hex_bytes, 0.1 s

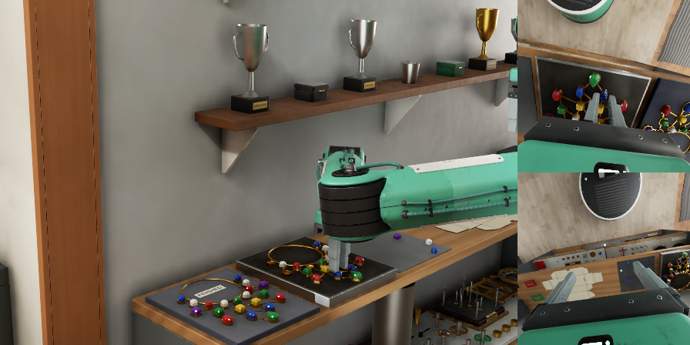R 587 359 1701, 0 100 0, -71 0 -71, 110. L 175 619 1519, -1 100 0, -70 0 -71, 17. Camera 671, 1 27 96, 100 -2 0

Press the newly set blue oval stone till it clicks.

800800800800800800000800800800800800800FF1
